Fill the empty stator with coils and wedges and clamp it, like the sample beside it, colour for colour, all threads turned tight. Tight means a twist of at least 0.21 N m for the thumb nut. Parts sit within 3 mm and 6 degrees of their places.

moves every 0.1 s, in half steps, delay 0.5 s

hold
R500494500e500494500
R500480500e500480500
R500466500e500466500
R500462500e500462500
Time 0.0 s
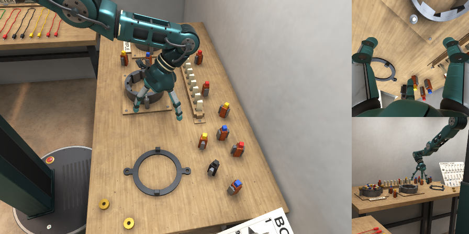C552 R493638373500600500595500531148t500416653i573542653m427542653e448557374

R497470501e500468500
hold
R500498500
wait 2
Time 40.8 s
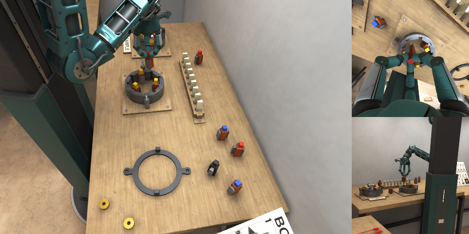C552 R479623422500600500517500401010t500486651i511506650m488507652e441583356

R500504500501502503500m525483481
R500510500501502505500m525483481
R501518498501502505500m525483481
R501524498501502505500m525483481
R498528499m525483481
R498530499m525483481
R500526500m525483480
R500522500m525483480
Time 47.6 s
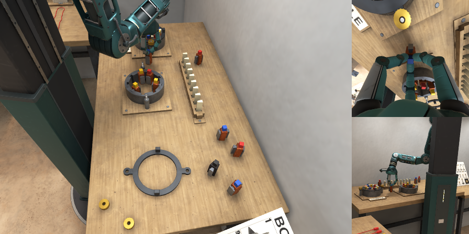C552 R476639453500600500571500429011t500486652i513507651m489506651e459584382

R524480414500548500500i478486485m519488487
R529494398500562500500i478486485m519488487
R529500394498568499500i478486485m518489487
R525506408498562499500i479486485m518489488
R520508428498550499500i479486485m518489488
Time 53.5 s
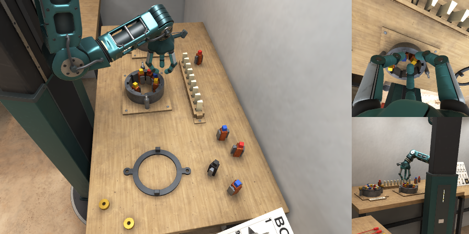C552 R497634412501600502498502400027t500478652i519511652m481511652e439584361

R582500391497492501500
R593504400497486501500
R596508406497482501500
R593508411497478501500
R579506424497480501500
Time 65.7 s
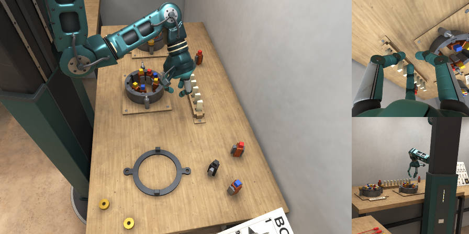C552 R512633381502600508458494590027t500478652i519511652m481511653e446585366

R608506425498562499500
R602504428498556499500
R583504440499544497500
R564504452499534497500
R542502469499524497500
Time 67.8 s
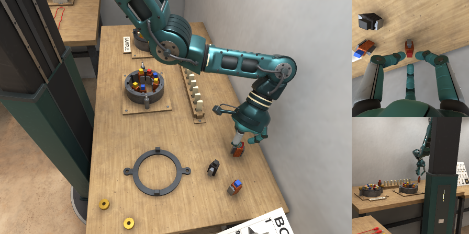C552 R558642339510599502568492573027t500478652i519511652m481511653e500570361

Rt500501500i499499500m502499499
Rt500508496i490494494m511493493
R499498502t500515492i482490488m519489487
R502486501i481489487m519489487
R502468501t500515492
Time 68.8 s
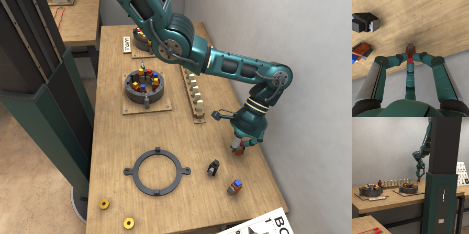C552 R558643339510599502568492573009t500485652i512507651m491505650e500570361

R452456541499448502500i474483479m522487483
R427474559499442502500i474483480
R410486572499436502500i474483480m521487484
R397492583499430502500i474483480
R394494588499424502500i474483480m521487484
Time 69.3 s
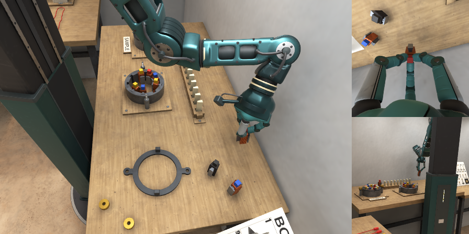C552 R555625342510599503554492584008t500486651i512507650m492505650e494574364

R395496589499418502500i474482479m521487484
R403498591501412503500i474482479m521487484
R429500595502408501500i474482479m521487484
R453502598502406501500i474482479m521487484
R441504595502406501500i474482479m521487484
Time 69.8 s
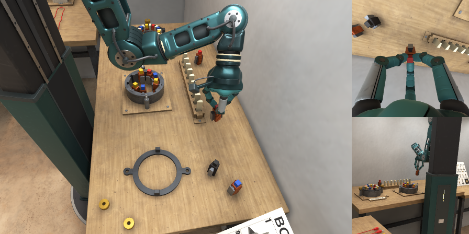C552 R531621361505600506497494600008t500486651i512507650m492505649e465584370

R417506588502406501500t501524485i475481479
R399506575502406501500t501524485i475481479m521487485
R397506562502410501500t501524485i475481479m520487485
R409504543503424499500t501524485i475481479m520487485
R427504528503438499500t501524485i475481479m520487485
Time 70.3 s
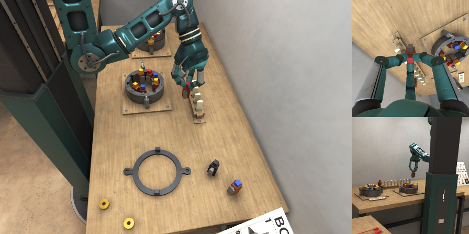C552 R511621386498600506424495564008t500486651i512507650m492505649e444584364

R450504517503458502500t501524485i475481479m520487485
R470504510502474504500t501524485i475481479m520488485
R487502506502488501500t501524485i476480480m519488486
R495500504t501524485i476480480m519488486
R499498502502500501500t501524485i476480480m519488486
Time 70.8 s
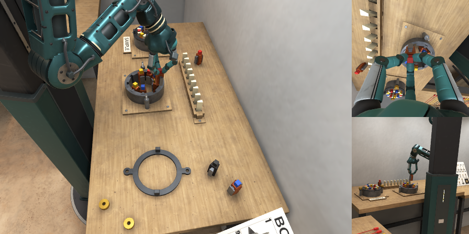C552 R489623399496600503400496501008t500486651i512507650m492505650e436581348

Rt501524484i476480479m519488486
Rt501524484i476480479m519488486
Rt501524484i476480479m518488486
Rt501525484i475479478m519488486
Rt501525483i474479477m520488485
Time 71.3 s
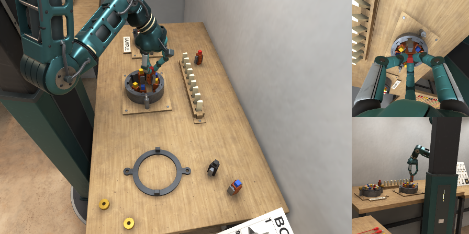C552 R483623401494600503402495484008t500486651i512507650m492505650e435579341

Rt501526483i474479477m520487485
R499500502499500497500t501526483i474479477m520488486
R498502503496500495500t501526483i474478477m519488486
R496506502495500492500t501525484i474478477m519488486
R497510505496502491500t501524484i474478477m519488486
R495518504496502491500t501524484i474478477m519488487
R496522502497500493500t501525484i474478477m518488487
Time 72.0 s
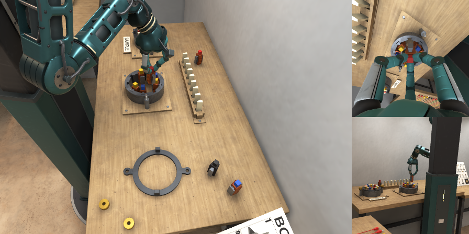C552 R483623401494600503401495484008t500486651i512507650m492505650e436579341

R497524501t501526483i474478477m518488487
R500524500498500499500t501525484i474478477m518488487
R500522500t501524484i474478477m518489487
R500520500t501524484i474478477m518489488
R500516500t501525484i474478477m517489488
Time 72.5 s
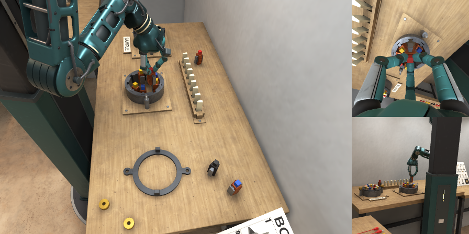C552 R482627402501600500401501485008t500486651i512507650m492505650e441579338

R500514500t501525483i474478477m517489488
R500518500502500501500t501525484i474478477m517489488
R500526500t501525484i474478477
R501532498502500501500t501525483i474477476m517489488
R501534498503500502500t501525484i474477477m516489489
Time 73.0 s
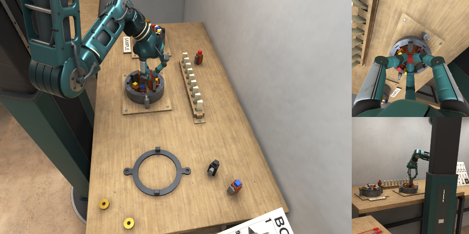C552 R482632402502600498401502484008t500486651i512507650m492505650e441578338

R500532500t501525484i474477477m516489489
R500526500t501525484i474477476m516489489
R500514500t501525484i474477476m516489489
Rt501524484i475477477m516490489
Rt501524484i475477477m515490489
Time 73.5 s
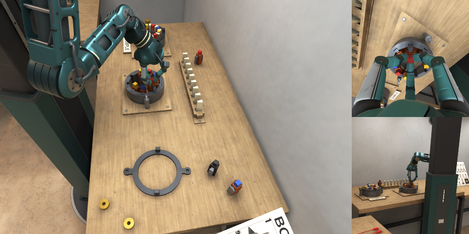C552 R483639402501600500401501484008t500486651i512507650m492505650e440578338

Rt502524484i475477477m515490490
R500500500t501519489i480482484m512492493
Rt500507497i493493496m504497498
Rt500499500i501500500m499500500
Rt500499500
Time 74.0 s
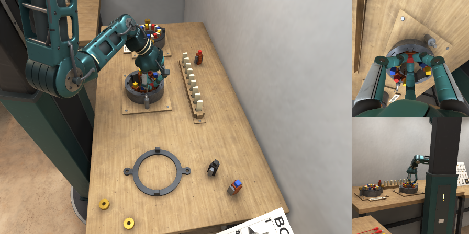C552 R482644402501600501401501484009t500485651i512507651m491505651e440578338

R500502500t500499500i501501500m499501500
Rt500499500m498501500
Ri501501500
Rt500499499
R500498500
R500486500
R502472501
R505462499500504500500t500501500
R514458497500512500500t500499500i502501500m497502500
R536468491500526500500t500497501i503502501m494504501
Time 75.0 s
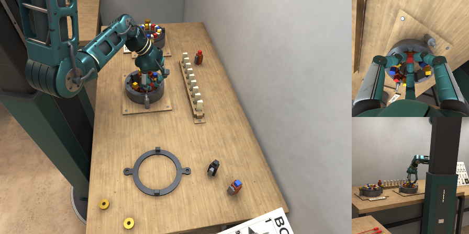C552 R482644402501600501401501484015t500482651i514508651m489506651e440578338

R559484479500542500500m493504501
R583492463498558499500t500497501i503502501
R600494446498572499500t500498501i502501501m497502501
R606494424498580499500
R598496403498584499500
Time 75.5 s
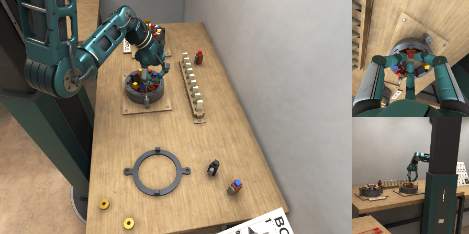C552 R484636401501600501400501490017t500482651i515509651m488507651e438579341

R577496383498586499500
R553494369498588499500
R527496362497590501500
R514498364497590501500
R534500373497580501500
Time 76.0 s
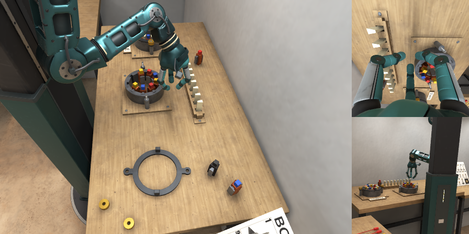C552 R508634387501600501412500548027t500478652i519511652m481511652e438583361

R563500379497568501500
R583502382497560501500
R584504383497554501500
R583506384497550501500
R578506390498546499500
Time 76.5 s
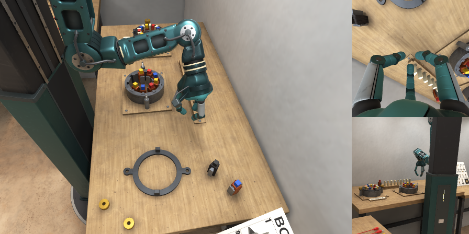C552 R518633353500600501473499596027t500478652i519511652m481511652e451585369

R567504407498536499500
R555504428498528499500
R539502451497518501500
R523500469498512499500
R510500487
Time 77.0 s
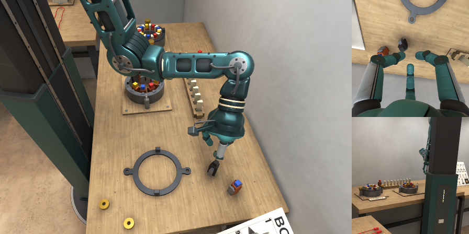C552 R539634323499600501524499597027t500478652i519511652m481511652e483578358

R502500497498502499500
hold
hold
hold
R500506500
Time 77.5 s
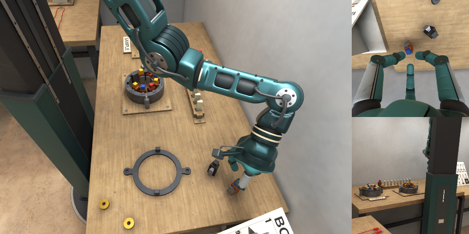C552 R550635308500600500543500590027t500478652i519511652m481511652e497570349

R500514500
R499524497500504500500
R499532495500506500500
R498538496
R499538497500502500500t500502500i498499500m502499500
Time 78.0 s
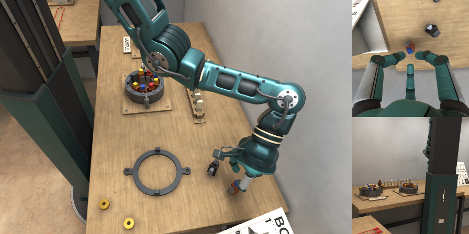C552 R550635308500600500543500590027t500478652i519511652m481511652e497570350

R500528500t500504500i496498500m504498500
R500518500t500504500
Rt500504500i496498500m504498500
R500502500t500504500i496498500m504498500
Rt500502500i498499500m502499500
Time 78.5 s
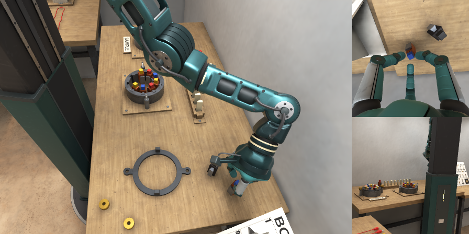C552 R549644307500600500546500589027t500478652i519511652m481511652e499568348

Rt500506497i491495495m509495495
R500498500t500512494i484491490m516490490
R500486500t500510495i487493492m514492492
R500468500t500512494i486492491m516491490
R500446500t500514492i483490489m520489487
